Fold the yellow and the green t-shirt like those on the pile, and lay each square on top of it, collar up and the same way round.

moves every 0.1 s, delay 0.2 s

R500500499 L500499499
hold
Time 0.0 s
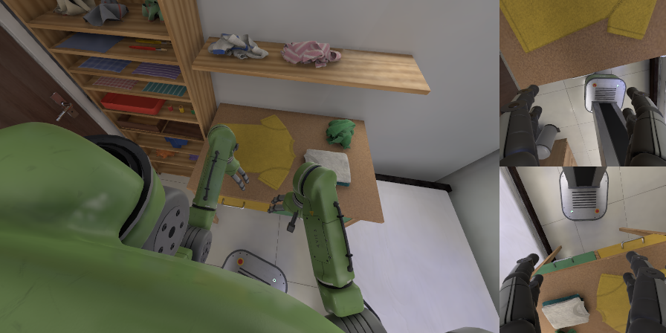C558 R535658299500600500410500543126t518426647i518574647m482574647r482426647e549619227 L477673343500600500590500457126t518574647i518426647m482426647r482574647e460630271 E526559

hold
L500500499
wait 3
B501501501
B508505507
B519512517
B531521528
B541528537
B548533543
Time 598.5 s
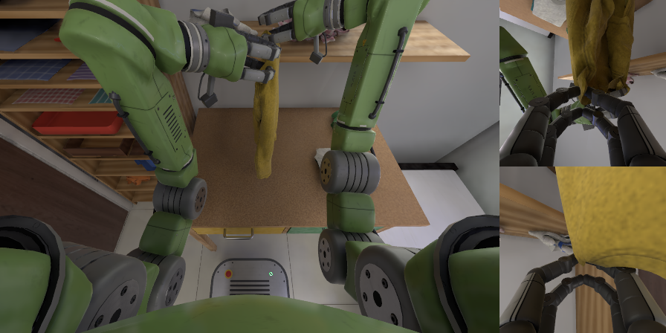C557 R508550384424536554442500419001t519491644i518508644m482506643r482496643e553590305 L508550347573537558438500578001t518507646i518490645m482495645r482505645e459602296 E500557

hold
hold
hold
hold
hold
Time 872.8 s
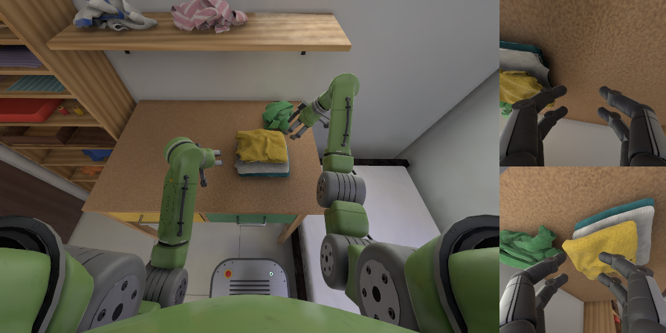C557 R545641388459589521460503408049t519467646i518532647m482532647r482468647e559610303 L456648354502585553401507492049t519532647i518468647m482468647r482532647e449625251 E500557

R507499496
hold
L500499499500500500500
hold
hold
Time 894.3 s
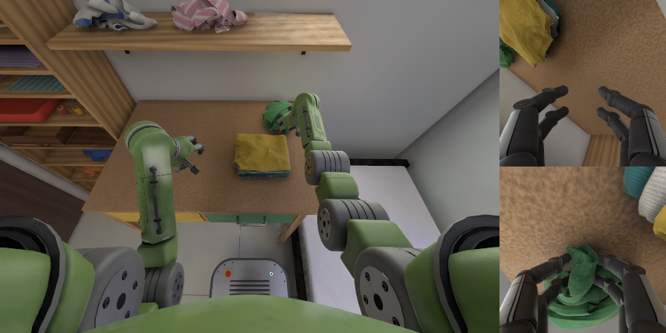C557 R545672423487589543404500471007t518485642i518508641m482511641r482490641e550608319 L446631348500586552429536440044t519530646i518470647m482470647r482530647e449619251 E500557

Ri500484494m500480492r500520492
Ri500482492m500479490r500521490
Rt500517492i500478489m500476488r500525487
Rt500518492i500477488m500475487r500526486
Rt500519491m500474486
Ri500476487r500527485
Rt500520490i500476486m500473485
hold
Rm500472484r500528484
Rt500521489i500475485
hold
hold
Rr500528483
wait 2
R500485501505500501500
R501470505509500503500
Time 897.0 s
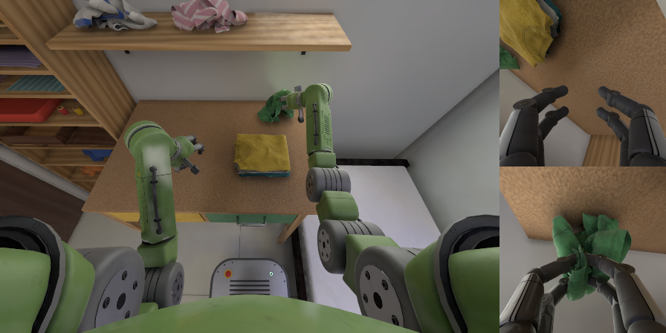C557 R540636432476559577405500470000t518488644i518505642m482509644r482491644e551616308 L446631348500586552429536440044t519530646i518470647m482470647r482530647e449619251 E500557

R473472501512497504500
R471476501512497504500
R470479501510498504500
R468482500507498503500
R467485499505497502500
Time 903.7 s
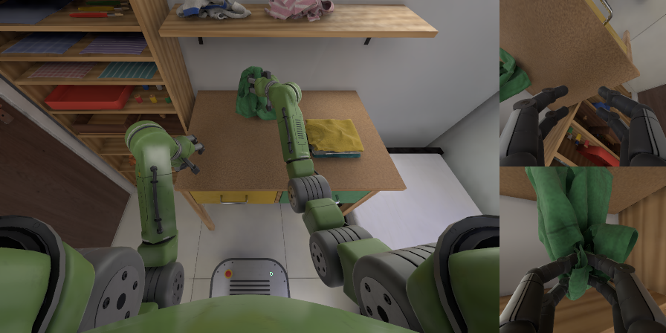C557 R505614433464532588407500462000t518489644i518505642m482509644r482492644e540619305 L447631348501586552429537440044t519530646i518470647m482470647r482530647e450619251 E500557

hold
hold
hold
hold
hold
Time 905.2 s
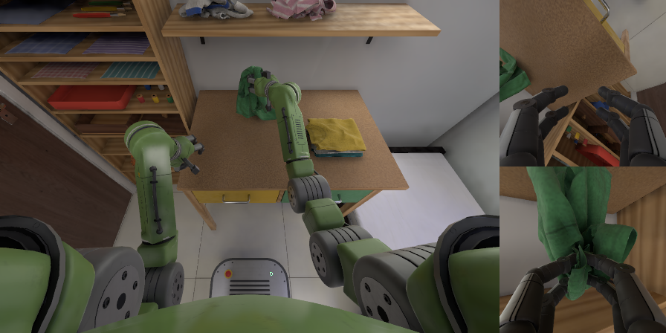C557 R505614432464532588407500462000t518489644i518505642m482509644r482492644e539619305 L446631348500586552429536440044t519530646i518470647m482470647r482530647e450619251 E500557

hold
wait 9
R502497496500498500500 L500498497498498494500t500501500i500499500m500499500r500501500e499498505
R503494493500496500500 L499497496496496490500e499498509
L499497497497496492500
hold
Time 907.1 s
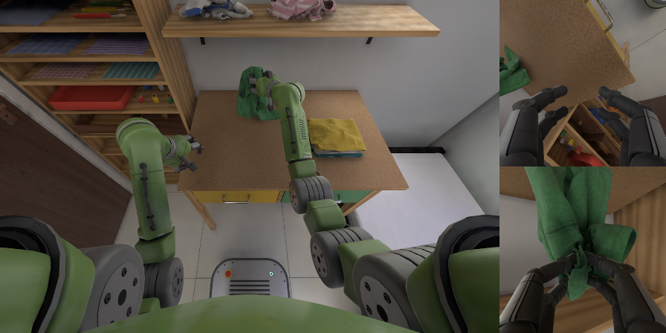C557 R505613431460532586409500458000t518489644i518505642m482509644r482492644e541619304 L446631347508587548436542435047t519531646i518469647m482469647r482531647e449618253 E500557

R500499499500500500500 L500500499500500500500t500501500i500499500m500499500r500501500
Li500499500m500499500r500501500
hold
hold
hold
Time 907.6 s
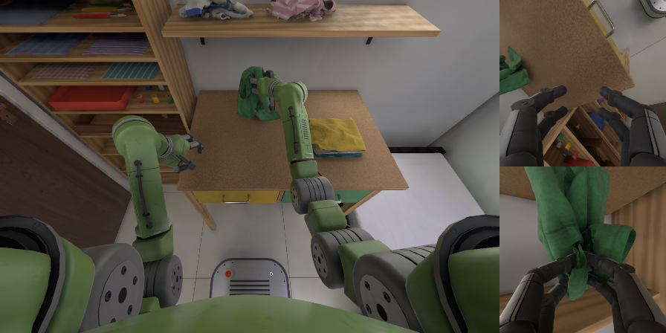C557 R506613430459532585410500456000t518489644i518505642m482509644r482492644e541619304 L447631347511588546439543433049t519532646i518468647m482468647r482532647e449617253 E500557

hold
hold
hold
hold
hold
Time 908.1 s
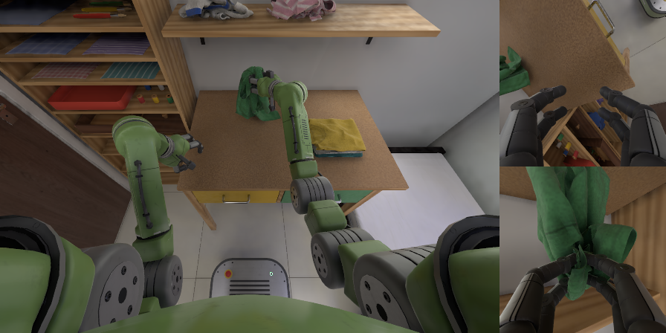C557 R506613430459532585410500456000t518489644i518505642m482509644r482492644e541619304 L447631347511588546439543433049t519533646i518467647m482467647r482533647e449617253 E500557

hold
hold
hold
hold
hold
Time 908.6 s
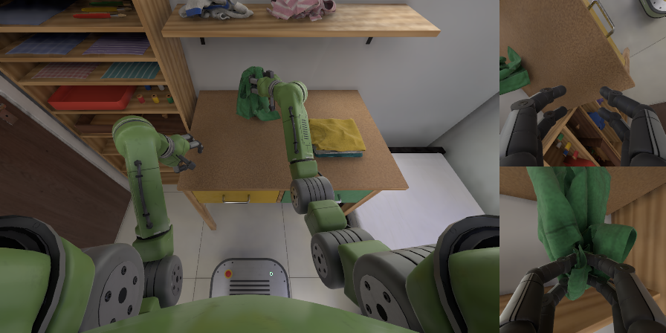C557 R506613430459532585410500456000t518489644i518505642m482509644r482492644e541619304 L447631347511588546439543433049t519533646i518467647m482467647r482533647e449617253 E500557

hold
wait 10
R501490492501496500500 L506497514500499499500t500502500i500498500m500498500r500502500
R502482485501491500500 L512497528499498497500
R503479483501489500500 L515497533499498496500r500501500
R504481484500489501500 L514497531499498496500t500499500i500501500m500501500r500499500
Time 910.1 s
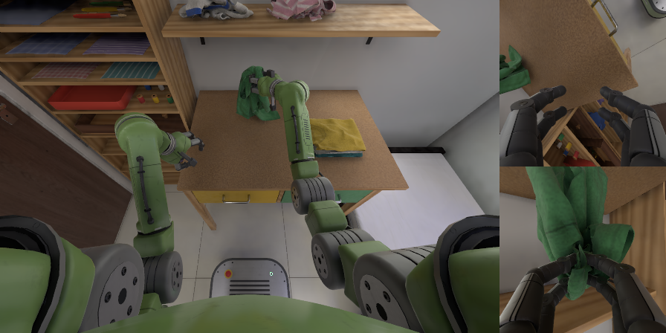C557 R506609427454532583413500451000t518489644i518505642m482509644r482492644e543619304 L449630353512588546441543432052t519534646i518466646m482466647r482534647e449616259 E500557

R503481485500490501500t500521489 L511496526499498495500t500495499i500507499m500507499r500493499
R503480487500490500500 L508496521499497494500t500499500i500501500m500501500r500499500
R502480488500491499500 L506495517498495491500r500501500
R503481489500492499500i500474484 L505495514497494487500t500503501i500497501m500497501
R502483490499493499500m500471482 L503494513496493486500i500498500m500498500r500502500
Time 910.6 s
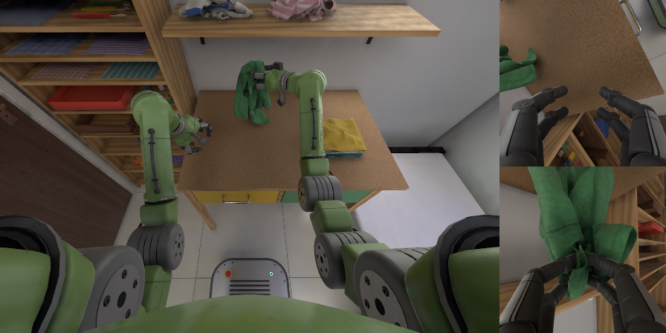C557 R507600420440532574422500437000t518489644i518505642m482509644r482492644e546616305 L454629366519588543450547427048t519532646i518468646m482468646r482532646e448611272 E500557

R502483491499493500500 L503494512495493486500r500502500
R503482491499493500500 L503494511495493486500i500499500m500499500
R503483492499493499500 L502494510496493486500t500501500i500499500m500499500
R502484492500493499500 L502493509496493486500i500499500
R503484492500493499500 L502492508496493486500i500499500m500499500r500501500
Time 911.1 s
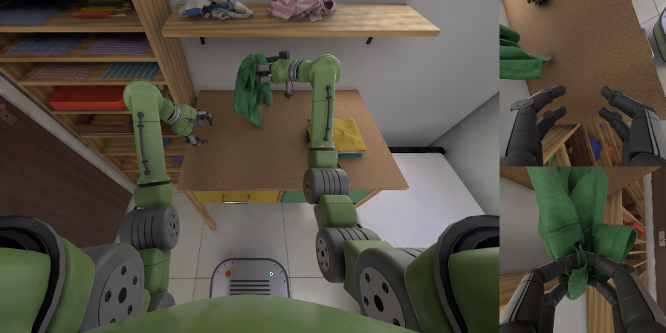C557 R508591415432534565431500427000t518489644i518506643m482509644r482492644e549611308 L457626373538584539474550417052t519534647i518466647m482466647r482534646e445606279 E500557

R503485493499493499500 L502492506496493486500i500499500m500499500
R502484493499493499500 L501492505496493486500t500501500i500499500m500499500r500501500
R502486493499494500500 L501493505496493485500m500499500
R502485494499494500500 L501493504495493485500i500499500m500499500r500501500
R501486494500494499500 L501493503495493486500
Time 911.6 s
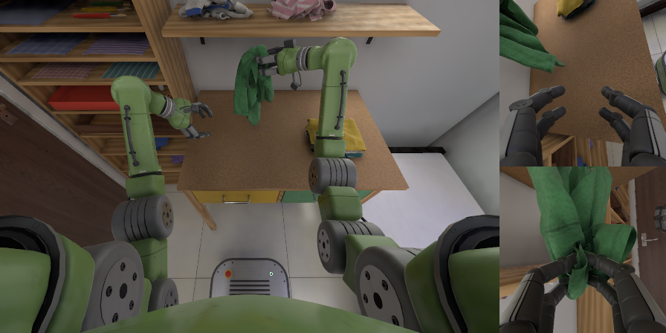C557 R509584412426535557439500420001t518489644i518506643m482509644r482492644e552605312 L458622377553576538496547412054t519535647i518465646m482465647r482535646e441602283 E500557

R501486493500494499500 L501492502496493486500t500501500i500499500m500499500r500501500
R502487493499494499500i500473484 L502492501496493486500
R502487494499495499500 L502492501495493486500i500499500m500499500r500501500
R502487494500495499500 L502492501495493486500
R501487495500495499500 L502492501496493486500t500501500i500499500m500499500r500501500
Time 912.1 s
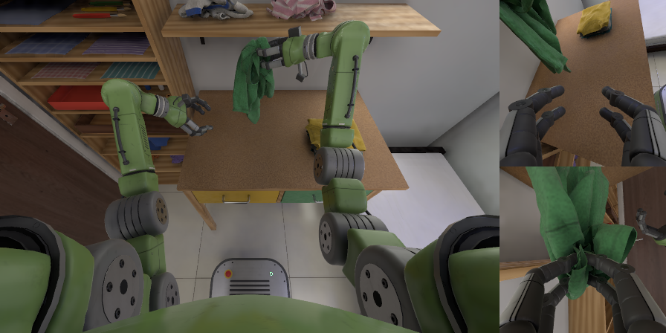C557 R509578409421537548448500415001t518489644i518506643m482509644r482492644e554598315 L459618379566564539519536409056t519536647i518464646m482464646r482536646e439601283 E500557

R501487495500495499500t500521489 L503492501496493486500
R501488494500495499500 L503491500495493486500i500499500m500499500r500501500
R501489494499495500500 L503491499495493486500
R501488495499495500500 L504491499496493486500t500501500i500499500m500499500r500501500
R501488496500495499500m500470482 L504492499496493486500
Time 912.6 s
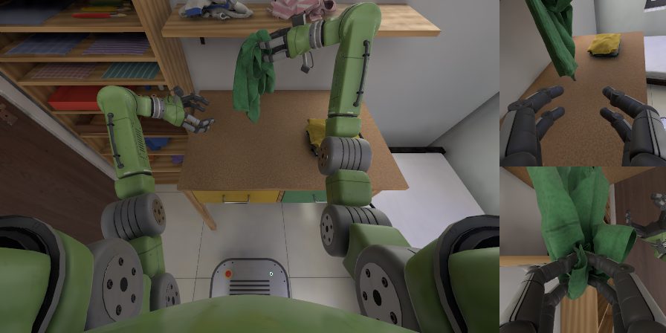C557 R510572406417539541456500410001t519489644i518506643m482509644r482492644e555592318 L460614380575550543538521410058t519537647i518463646m482463646r482536646e438601282 E500557

R501489496500495499500 L503491499495493486500i500499500m500499500r500501500
R501490496500495499500 L503490498495493485500m500499500
R501490496500495499500 L504491498496494486500
L503494498498496491500
Ri500472483 Le497527507
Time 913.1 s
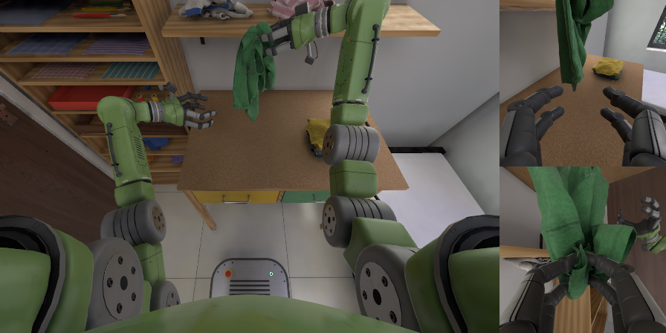C557 R510566405415541533464500407001t519489644i518506643m482509645r482492644e557585320 L463608380580533550553500415059t519538647i518463646m482463646r482537646e438604278 E500557

R500499498
hold
hold
hold
hold
L501499497
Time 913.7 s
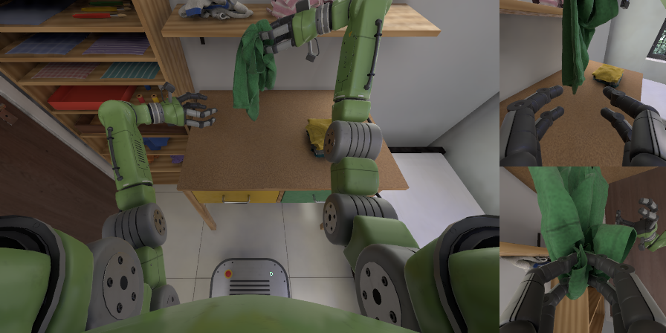C557 R510566404415541533464500407001t519489644i518506643m482509645r482492644e557584321 L463608380580532550553500415059t519538647i518463646m482462646r482537646e439604277 E500557

hold
Le497525509
L500499499
Le496525510
hold
hold
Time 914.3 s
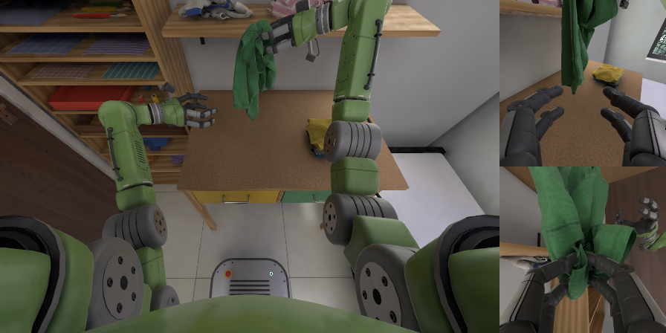C557 R510566404415541533464500407001t519489644i518506643m482509645r482492644e557584321 L463608380580532550553500415059t519538647i518463646m482462646r482537646e439604277 E500557

L503502508501503499500t500497500i500503500m500503500r500497500
L505504518501507498500t500493499i500509499m500509499r500491499
L507505523501508497500t500499500i500501500m500501500r500499500
L507505522502508497500t500494499i500509499m500509499r500491499
L507505519502507498500t500500501i500500501m500500501r500501501
L509504517501506498500t500496500i500505500m500505500r500495500
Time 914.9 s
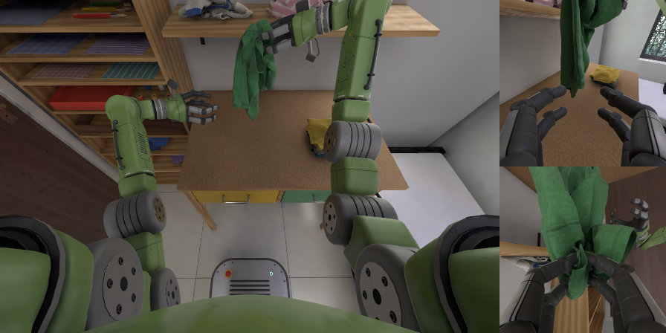C557 R510566405415541533464500407001t519489644i518506643m482509645r482492644e557584321 L465610387586528543545499411051t519534646i518467646m482467646r482533646e436603289 E500557

L513504515501505498500t500500501i500498501m500499501r500501501
L516504513501505498500t500499500i500501500m500501500
L520504511501505498500i500499500m500499500r500501500
L521503510501504498500t500499500
L514502505501503499500
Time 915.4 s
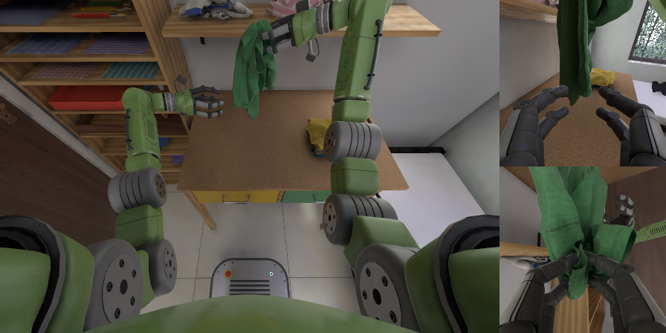C557 R510566404415541533464500407001t519489644i518506643m482509645r482492644e557584320 L472612396592524532534499406045t519531647i518470647m482470647r482530647e435600301 E500557

hold
L500499498
L499499498500499500500
L500499499
hold
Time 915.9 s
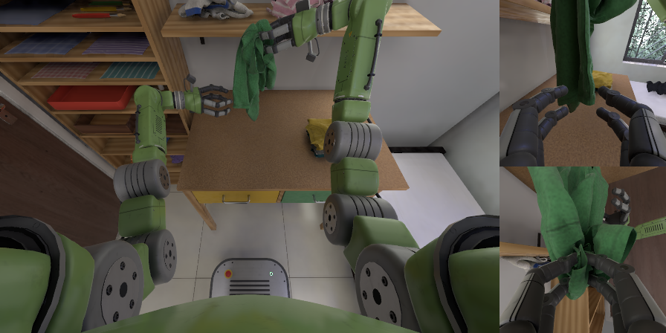C557 R510566404415541533464500407001t519489644i518506643m482509645r482492644e557584320 L476613398593522529530500405044t519530647i518470646m482470647r482530646e436600304 E500557

hold
hold
L500499498
hold
hold
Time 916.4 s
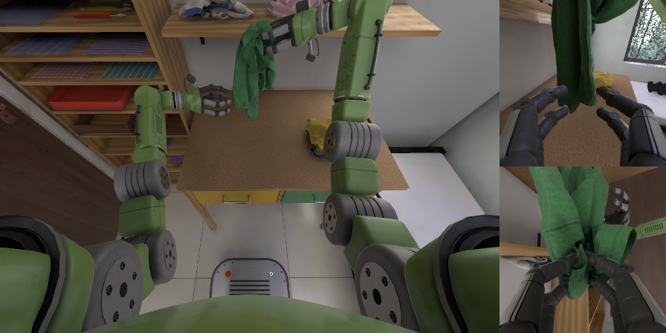C557 R510566404415541533464500407001t519489644i518506643m482509645r482492644e557584320 L476613398593522530531500405044t519530647i518470646m482470647r482530646e436600304 E500557

hold
hold
L505498498500502500500
L509496498500503500500
L511495498500503500500
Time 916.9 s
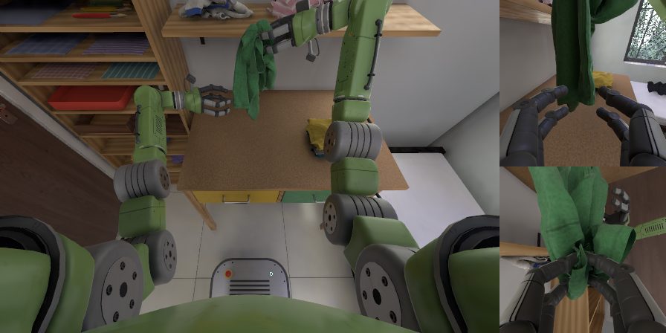C557 R510566404415541533464500407001t519489644i518506643m482509645r482492644e557584320 L477613398593522529530500405044t519530647i518470646m482470647r482530646e436599304 E500557

L512496497500503500500
L512496497500504500500
L511495497500504500500
L511495498500503500500
L510496498500503500500
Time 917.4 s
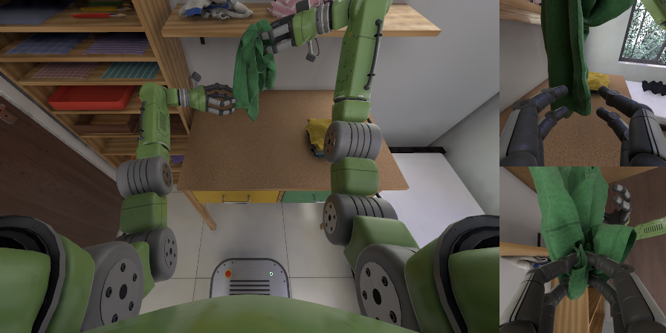C557 R510566404415541533464500407001t519489644i518506643m482509645r482492644e556584320 L483611397595522523523499403044t519530647i518470646m482470647r482530646e438598306 E500557

L507497498
hold
hold
Lt500496499i500503500m500503500r500498500
Lt500497499r500497499
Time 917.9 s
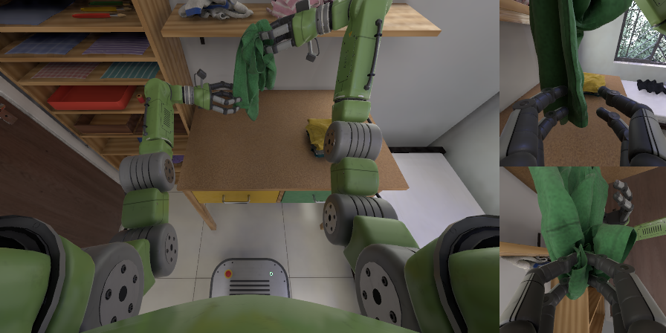C557 R510566404415541533464500407001t519489644i518506643m482509645r482492644e556584320 L486610397595522520521499402044t519530647i518470646m482470647r482530646e439597308 E500557

Lt500490497i500514497m500514497r500486497
Lt500499500i500503500m500503500r500497500
Lt500494499i500509498m500509498r500493499
Lt500503502i500496502m500496502r500504502
Lt500500501i500500501m500500501r500500501
Lt500500501i500500501m500501501r500500501
Lt500494499i500509498m500509498r500491498
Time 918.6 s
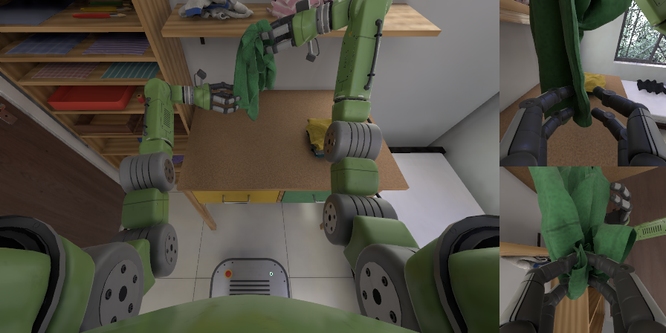C557 R510566404415541533464500407001t519489644i518506643m482509645r482492644e557584320 L486611397595522520521499402031t519524646i518477646m482477646r482523646e439597307 E500557

Lt500499500i500502500m500502500r500499500
Lt500495498i500508498m500507498r500493498
Lt500499500i500500501m500499501r500501501
Lt500498499i500504499m500504499r500497499
Lt500492498i500512496m500512496r500488497
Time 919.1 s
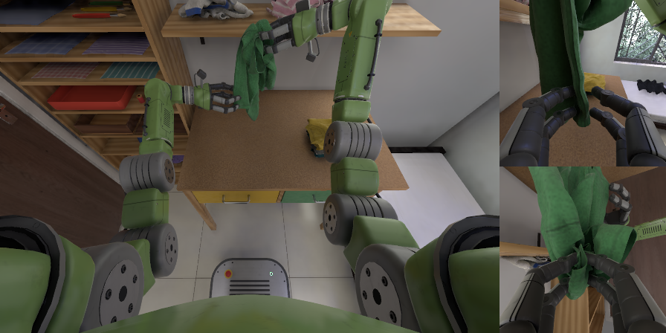C557 R510566404415541533464500407001t519489644i518506643m482509645r482492644e557584320 L486611397595522520521499402019t519519645i518484646m482484646r482518645e439597307 E500557

Lt500501501i500500501m500500501r500501501
Lt500497500i500506499m500506499r500494499
Lt500502502i500496503m500496503r500503503
Lt500502501i500497501m500497501r500503501
Lt500497499i500504499m500504499r500497499
Lt500499501i500498501m500498501r500500501
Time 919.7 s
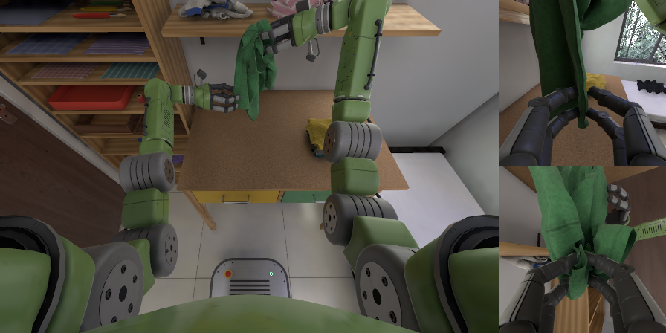C557 R510566404415541533464500407001t519489644i518506643m482509645r482492644e557584320 L486611397595522520521499402011t519516646i518489646m482489646r482513646e439597307 E500557

Lt500498499i500503499m500503499r500497499
Lt500494498i500509497m500509497r500491497
Lt500498501i500501501m500501501r500499501
Lt500499502r500500502
Lr500503501
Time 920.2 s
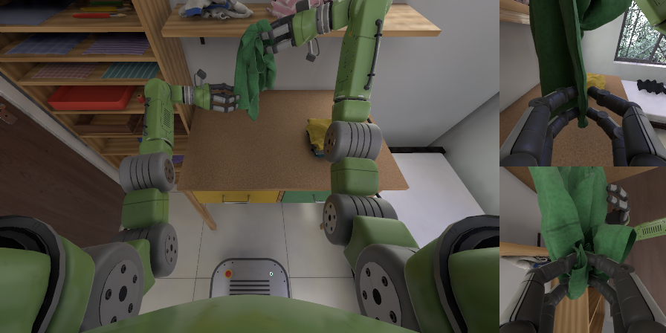C557 R510566404415541533464500407001t519489644i518506643m482509645r482492644e557584320 L486611397595522520521499402002t519511645i518494644m482492645r482509645e439597307 E500557

Lt500492497i500512495m500512495r500488495
Lt500484492i500524488m500524488r500476488
Lt500477487i500533479m500533479r500467480
Lt500477486i500533478m500533478r500467479
Lm500534478
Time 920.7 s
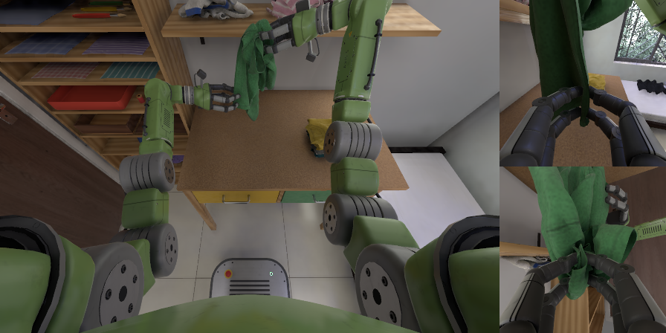C557 R510566404415541533464500407001t519489644i518506643m482509645r482492644e557584320 L486611397595522520521499402000t519509646i518494645m482493645r482508645e439597307 E500557

hold
hold
hold
hold
hold
hold
hold
hold
hold
hold
hold
hold
hold
hold
hold
hold
hold
hold
hold
hold
hold
hold
hold
hold
hold
hold
hold
hold
hold
hold
hold
hold
hold
hold
hold
hold
hold
hold
hold
hold
hold
hold
hold
hold
hold
hold
hold
hold
hold
hold
hold
hold
hold
Lt500477487
hold
hold
hold
hold
hold
hold
hold
hold
hold
hold
hold
hold
hold
hold
hold
hold
hold
hold
hold
hold
hold
hold
hold
hold
hold
hold
hold
hold
hold
hold
hold
hold
hold
hold
hold
hold
hold
hold
hold
hold
hold
hold
hold
hold
hold
hold
hold
hold
hold
hold
hold
hold
hold
hold
hold
hold
hold
hold
hold
hold
hold
hold
hold
hold
hold
hold
hold
hold
hold
hold
hold
Lr500467479
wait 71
R503503496 L496484495504500505500
R506506495499500499500 L493468492508501510500
R508508493499500498500 L492460490509501513500
R507508492499500498500 L493462489508501513500
R505509492499499498500 L495462490509501513500
R503509493499499497500 L496463490509501513500
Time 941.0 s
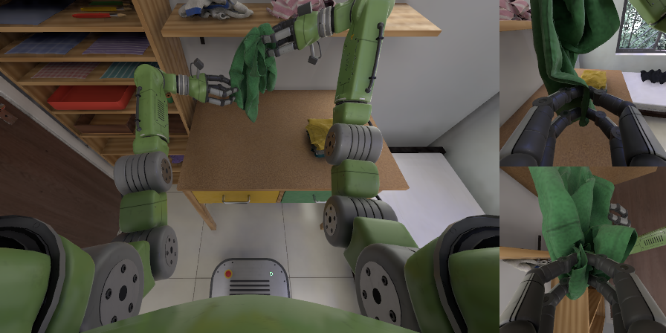C557 R512569403415542532464500407001t519489644i518506643m482509645r482492644e558586319 L483599394592534522519512403000t519509646i518494645m482493645r482508645e439591305 E500557

R501510493499500497500 L498461489509500512500
R500511491499500496500 L499460488509500512500
R500512489498500495500 L501458487509499512500
R499513488498499495500 L503456486509499513500
R499514488498499495500r500529482 L504457486509499513500
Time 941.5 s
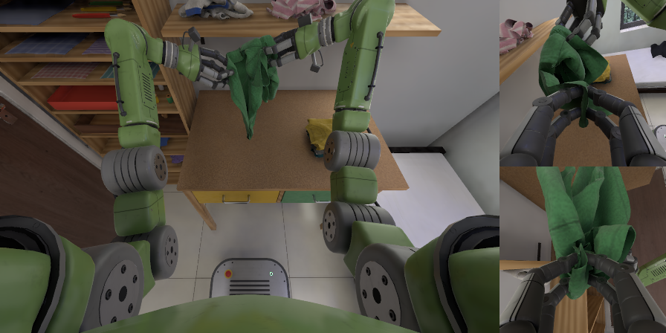C557 R514574399418548531464500407001t519489644i518506643m482509645r482492644e557590316 L481579389582549529514531406000t519509646i518494645m482493645r482508645e441582302 E500557

R499512489498500495500 L504461487509499512500
R499510491498500495500 L504468488509499512500
R499508492498500495500i500473483m500471482r500528483 L503475490508499512500
R499505494t500519490i500475485m500473484r500526485 L503482493506499508500
R499503496500500498500t500518491i500476486m500474485r500525486 L502488495503499504500
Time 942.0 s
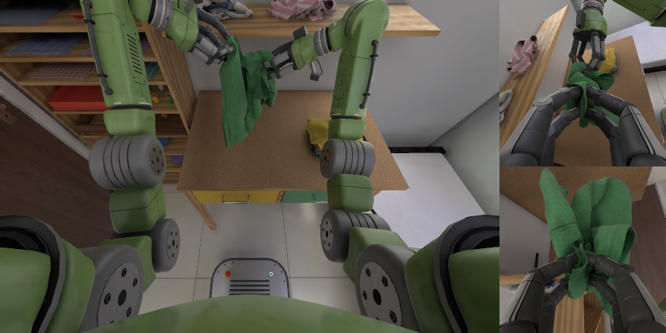C557 R513582394423556529464500407001t519489644i518506643m482509645r482492644e555593314 L483560384569561540507549413000t519509646i518494645m482493646r482508645e445572300 E500557

R499503498t500514494i500483491m500480490r500519491 L501492496502500502500
R499502498499499499500t500502499i500498499m500495498r500503499 L501494496502500502500
R499501498499499499500t500495502i500510503m500506502r500492502 L501495497502500502500
R500501498500500499500t500494502i500511503m500508502r500491502 L501495497501500502500
R500501498500500499500t500490502i500515503m500512502r500487502 L501495497501500502500
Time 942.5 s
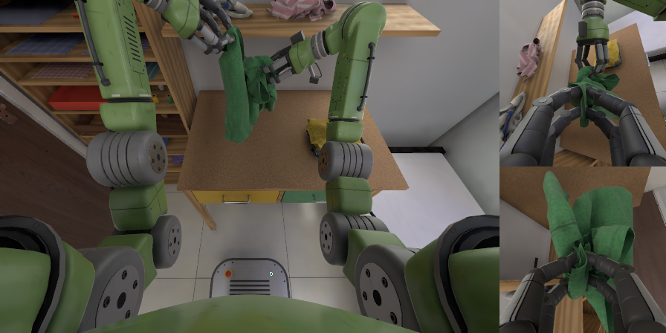C557 R513584393424559528465500406002t519489645i518507644m482510645r482491645e555593314 L484555382564563544504554416000t519509646i518494645m482493646r482508645e447570300 E500557

R500501498t500496500i500506501m500505500r500494501 L501496496501500502500
R500501498500500499500t500494500i500506500m500506500r500494500 L501496496502500502500
R500501498t500498500i500502500m500502500r500498500 L501495497
R499500497499500499500t500494500i500506500m500506500r500494500 L501495497502500501500
R499499497499500499500t500498500i500503500m500503500r500497500 L501494497502500502500
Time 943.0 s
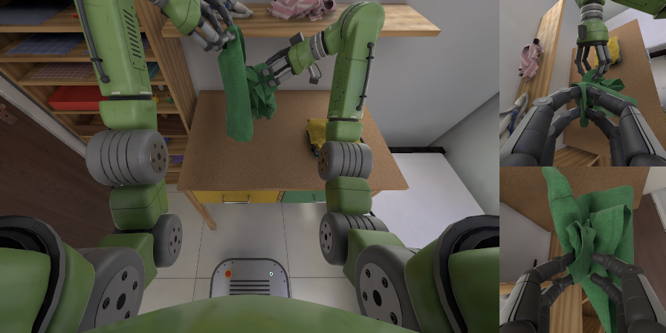C557 R513585393425560528465500406026t519479647i518521647m482521647r482479646e554593313 L484553381561564545502556417000t519509646i518494645m482493646r482508645e447568299 E500557

R500499497500500499500t500494500i500507500m500507500r500493500 L502493496502499502500
R502499497500501499500t500498500i500502500m500503500r500498500 L501492495502499502500
R506500496t500493500i500507500m500507500r500493500 L501490494502498503500
R511499494500502500500t500498500i500502500m500502500r500498500 L501488494503498503500
R516499492500502500500t500493500i500507500m500507500r500493500 L501487493503498503500
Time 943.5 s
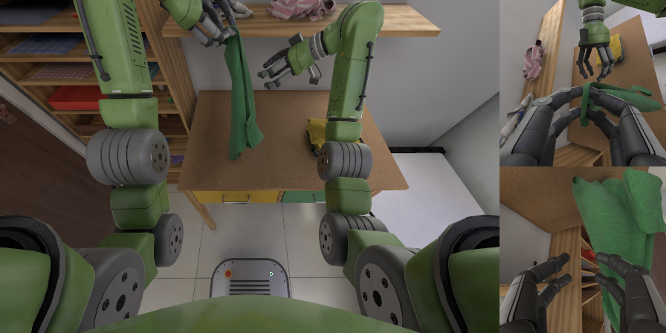C557 R513585392427562528464500407038t519473647i518527647m482527647r482473647e554593313 L485550380559565548501559419000t519509646i518494645m482493646r482508645e449567299 E500557

R518499491500502500500 L501487493503498503500
R512499494 L501490494502498502500
L500495497501499501500
R500500499 L499499499
Ri500501500
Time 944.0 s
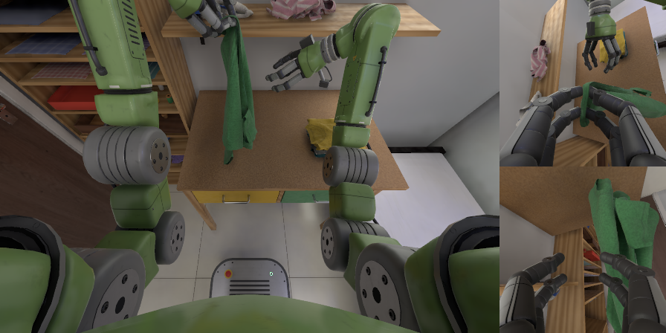C557 R520585389427562530461500408053t519465647i518534647m482534647r482466647e557594311 L485544378554566553501562422000t519509646i518494645m482493646r482508645e450564298 E500557

hold
hold
hold
R500499497
hold
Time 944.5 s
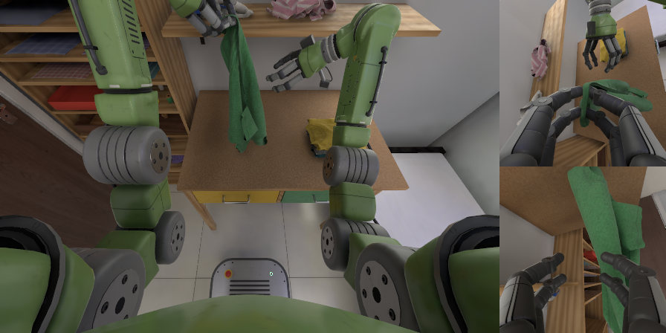C557 R520585389427562530461500408054t519465647i518535647m482535647r482465647e557594310 L485544378554566553501562422000t519509646i518494645m482493646r482508645e450564298 E500557

hold
hold
hold
hold
hold
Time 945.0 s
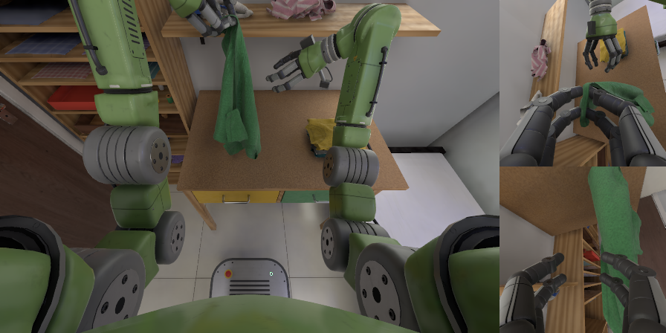C557 R520585389427562530461500408054t519465647i518535647m482535647r482465647e557594310 L485544378554566553501562422000t519509646i518494645m482493646r482508645e450564298 E500557

hold
hold
hold
hold
hold
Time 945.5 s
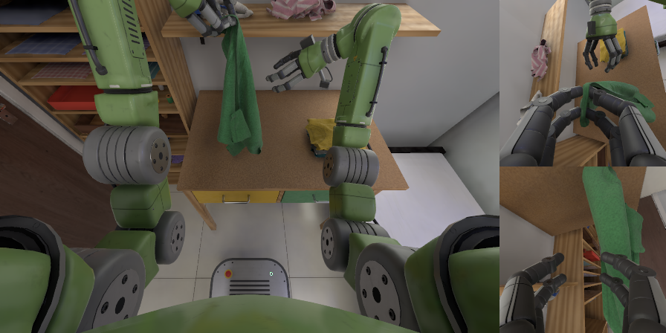C557 R520585389427562530461500408054t519465647i518535647m482535647r482465647e557594310 L485544378554566553501562422000t519509646i518494645m482493646r482508645e450564298 E500557

hold
hold
hold
hold
hold
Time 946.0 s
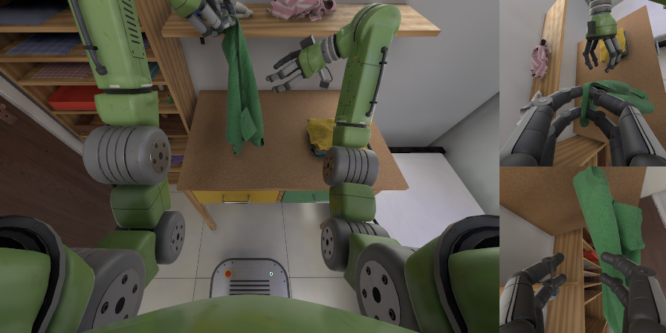C557 R520585389427562530461500408054t519465647i518535647m482535647r482465647e557594310 L485544378554566553501562422000t519509646i518494645m482493646r482508645e450564298 E500557

hold
hold
hold
hold
hold
